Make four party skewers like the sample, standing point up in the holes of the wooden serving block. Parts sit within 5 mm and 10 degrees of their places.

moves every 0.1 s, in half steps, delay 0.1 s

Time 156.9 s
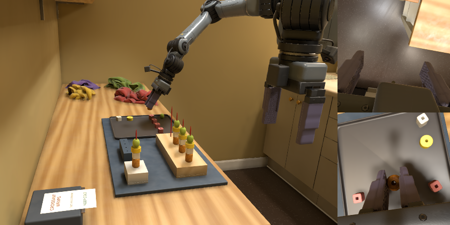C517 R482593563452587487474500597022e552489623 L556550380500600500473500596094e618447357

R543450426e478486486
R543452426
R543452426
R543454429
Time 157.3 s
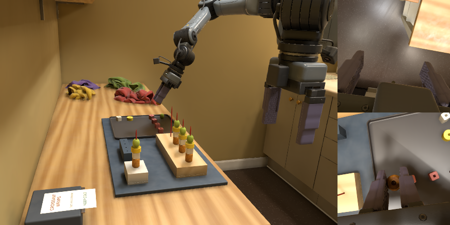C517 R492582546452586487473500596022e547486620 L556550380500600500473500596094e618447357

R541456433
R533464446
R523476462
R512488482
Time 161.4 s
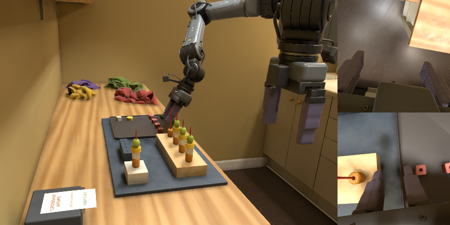C517 R499598533454587482464500593034e536494609 L556550380500600500473500596094e618447357

R418510564500488500500
R416510566500488500500
R416508566500488500500
R416508566498488501500
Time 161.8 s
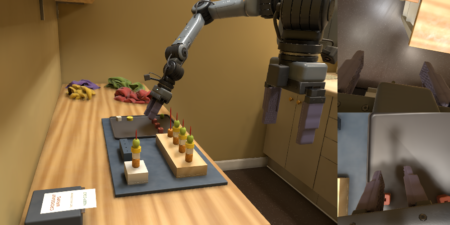C517 R480600547456587478456500590034e541491614 L556550380500600500473500596094e618447357

R418510564500488500500
R418510564500488500500e479496480
R417508563500488500500e475500474
R420508563500488500500
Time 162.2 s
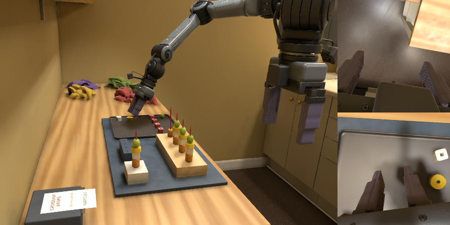C517 R461602562458587474447500585034e539491612 L556550380500600500473500596094e618447357

R425510560500488500500
R439508550501492502500
R455504534501494502500
R478502518
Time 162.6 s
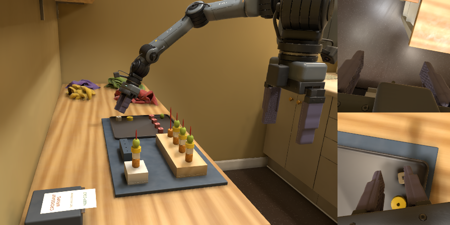C517 R446604573460587470441500581034e533494605 L556550380500600500473500596094e618447357

hold
R501502502
hold
R500504500
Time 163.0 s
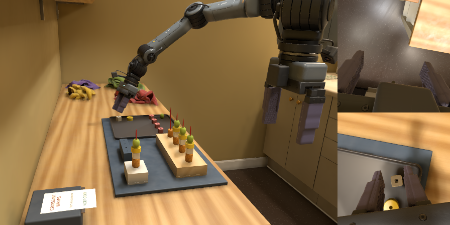C517 R445604575460587470440500580034e532496603 L556550380500600500473500596094e618447357

R500522500
R500540500500500500497
R500544500
R500536500498500501496
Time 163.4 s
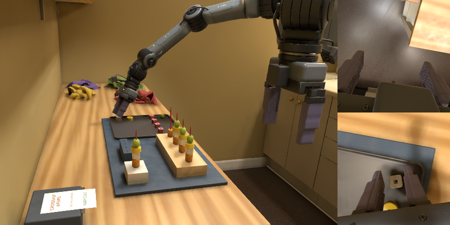C517 R445610575460587470440500580034e531499601 L556550380500600500473500596094e618447357

R500520500
R501508502500500500497
hold
R500500500500500500497
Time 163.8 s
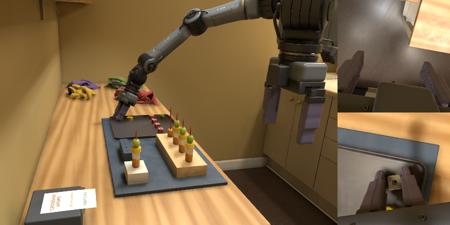C517 R445614575460587470440500580027e530503598 L556550380500600500473500596094e618447357

hold
R500500500500500500497
hold
R500500500500500500497
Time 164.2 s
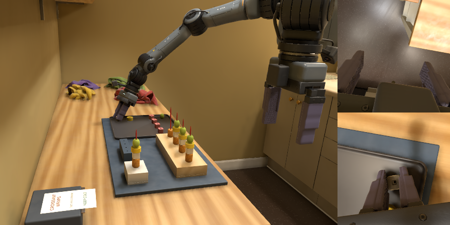C517 R445614575460586470440501580021e530503598 L556550380500600500473500596094e618447357

hold
R500496500
R507476495500502500500
R514454488
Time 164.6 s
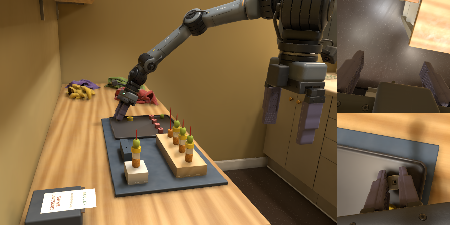C517 R445613575460587470440501580020e531503599 L556550380500600500473500596094e618447357

R532448475500506500500
R552452459502510499500
R564456448502512499500
R566458444500512500500
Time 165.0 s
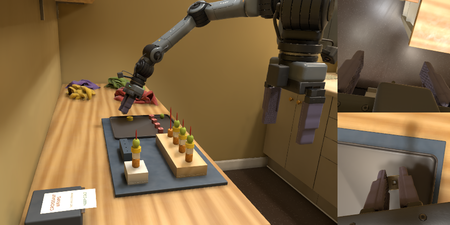C517 R454602568458587473445500584020e535494608 L556550380500600500473500596094e618447357

R569458445499512498500e525476529
R569458445499514498500e520476522
R568458443500514500500
R570458444500512500500
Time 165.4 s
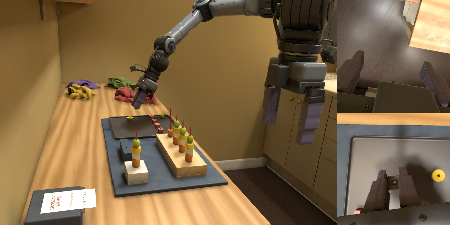C517 R469592556456587477454500589020e542488615 L556550380500600500473500596094e618447357

R569458445500512500500
R567458446500512500500
R568458443499512498500
R568458443499514498500
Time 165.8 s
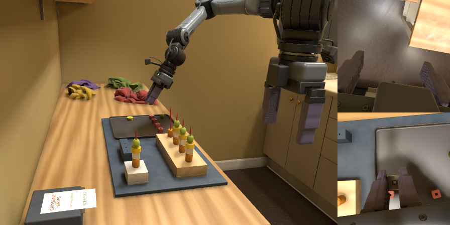C517 R486582542453587482464500593020e544485617 L556550380500600500473500596094e618447357

R564460445500512500500
R562462449502512499500e459484463
R550470460502510499500e459482458
R534480472500506500500e468486468
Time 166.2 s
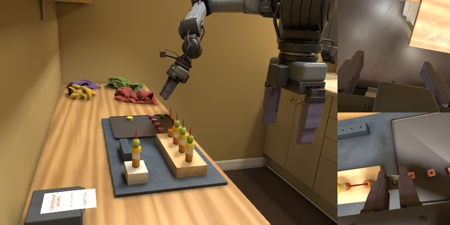C517 R499574532452587486472500596020e539483612 L556550380500600500473500596094e618447357

R518490487
R505496497
hold
hold
hold
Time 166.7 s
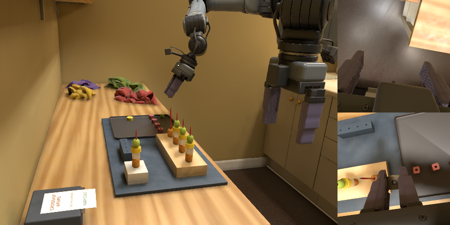C517 R502572530452587487473500596020e535481608 L556550380500600500473500596094e618447357

R501502470
R503504442
R501504428
R502506433
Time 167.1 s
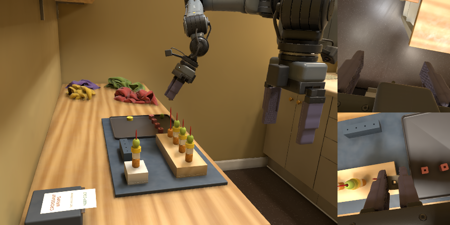C517 R502572521452587487473500596020e529481601 L556550380500600500473500596094e618447357

R502510450
R501514473e482500464
R500520490e492502481
R500526497e498516497
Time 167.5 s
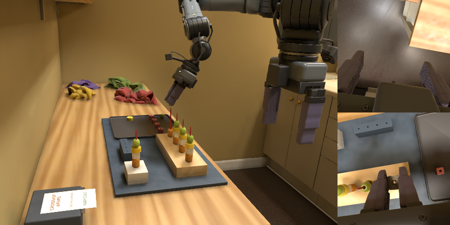C517 R503575512452587487473500596020e521482588 L556550380500600500473500596094e618447357

R504544502e502532503
R502562503e502534499
R504576502
R505578504
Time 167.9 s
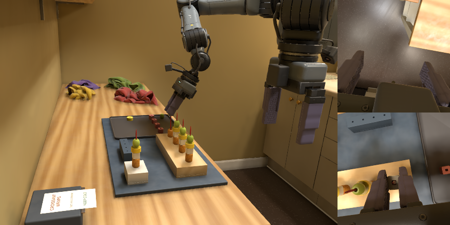C517 R503586512452587487474500596020e521488587 L556550380500600500473500596094e618447357

R505562504
R501538502
R501518502
R501506502500500500513
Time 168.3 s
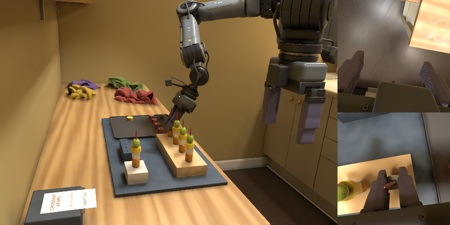C517 R504598513452587487473499596020e522495586 L556550380500600500473500596094e618447357

R500500500
hold
hold
hold
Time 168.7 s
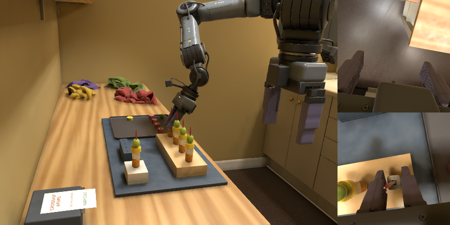C517 R504598513452587487474499596032e522496586 L556550380500600500473500596094e618447357

hold
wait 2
R527492508
R553484517
R553484527
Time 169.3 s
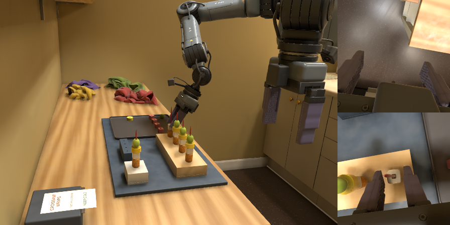C517 R510597515452587487473500596033e523496588 L556550380500600500473500596094e618447357

R535486536500500500507
R510492556
R485500576e562490596
R460504586e580496605
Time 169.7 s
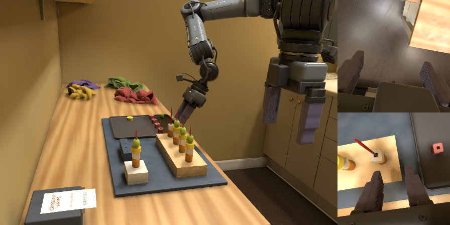C517 R513595524452587487473500596040e527494596 L556550380500600500473500596094e618447357

R446508587e579496589
R432510581
R425512574
R422512569
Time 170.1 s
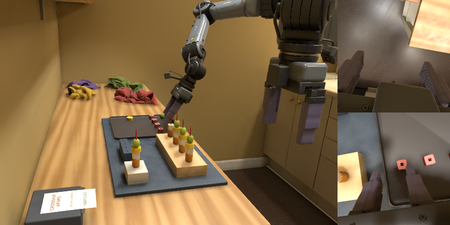C517 R500597543452587487474500596040e543493615 L556550380500600500473500596094e618447357

R420512568
R419514566
R419514566
R420514568e490496492
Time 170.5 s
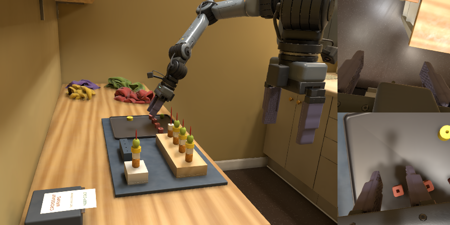C517 R482600558452587487473500596040e546492619 L556550380500600500473500596094e618447357

R420514568
R421512565
R429512562
R439510550
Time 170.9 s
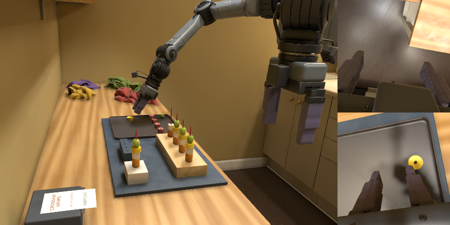C517 R465603573452587487473500596040e544492616 L556550380500600500473500596094e618447357

R456506535
R480504517
R496502505
hold
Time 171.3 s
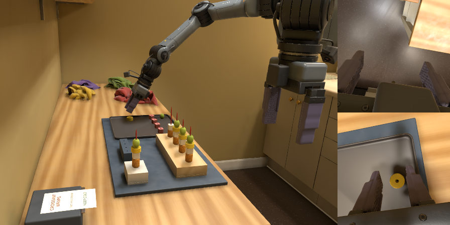C517 R457604579452587487473500596040e541493613 L556550380500600500473500596094e618447357

hold
R500520503
R500540503498502501497
R502546499
R502538499500500500500
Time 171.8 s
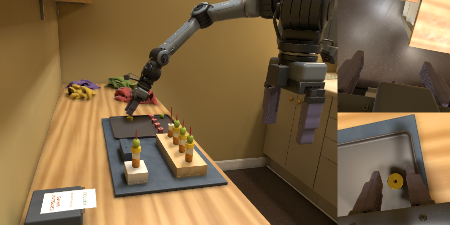C517 R457609579452586487474500597040e540496612 L556550380500600500473500596094e618447357

R500522500500500500497
R498506501500500500500
R500500500500500500497
hold
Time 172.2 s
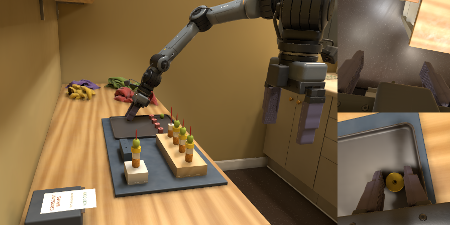C517 R457614579452586487474500597033e538499610 L556550380500600500473500596094e618447357

R500500500500500500497
hold
R500500500500500500497
R500500500
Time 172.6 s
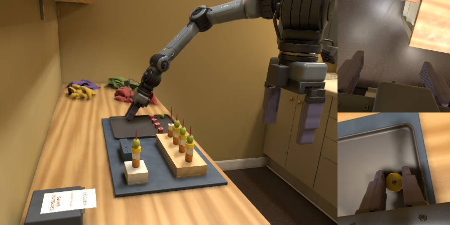C517 R457614579452586487474500597027e538499610 L556550380500600500473500596094e618447357

hold
R502496499500500500496
R505474494500500500509
R514450485e512466521
R530444467
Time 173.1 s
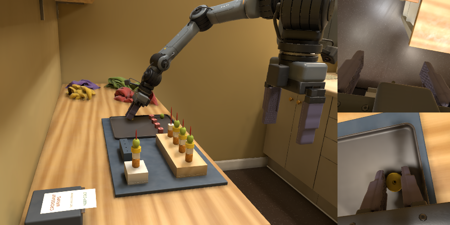C517 R457612578451586487474500597026e539497611 L556550380500600500473500596094e618447357

R548450447
R559452434
R560450432
R560452432
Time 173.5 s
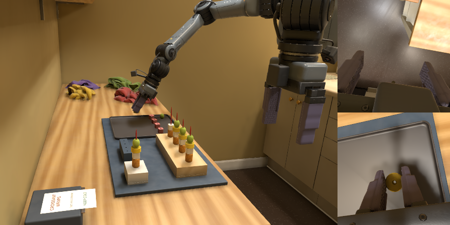C517 R467600568451586487474500597027e544491617 L556550380500600500473500596094e618447357

R561452431502498499500
R561452431
R561452431
R561452431e483484485
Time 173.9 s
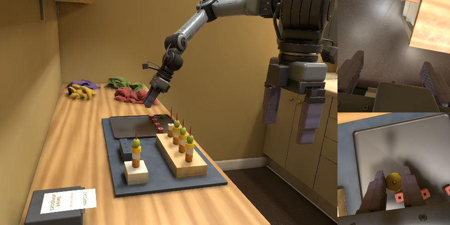C517 R481588553451586487473500596027e546488619 L556550380500600500473500596094e618447357

R560452432
R559454434
R559456437
R545464449
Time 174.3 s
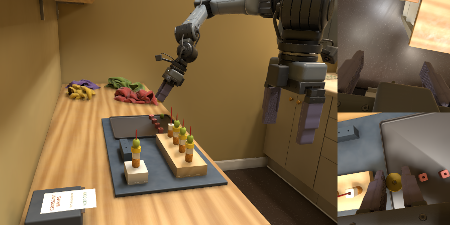C517 R495578538451586487473500596027e541485615 L556550380500600500473500596094e618447357

R531476464
R515488480
R505496494
hold
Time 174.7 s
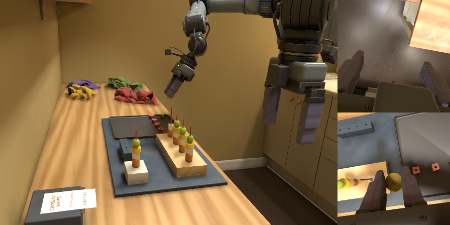C517 R502572530452587487473500596027e535483609 L556550380500600500473500596094e618447357

hold
R502502472e471496469
R504504443e445494436
R502504430e441496419
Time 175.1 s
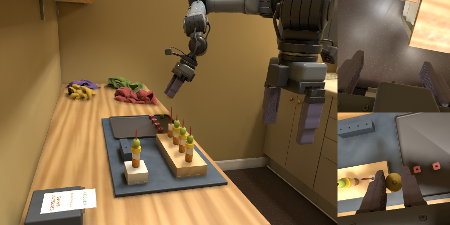C517 R502572527452587487473500596027e533483606 L556550380500600500473500596094e618447357

R503506434
R504510453
R503516473
R502520489
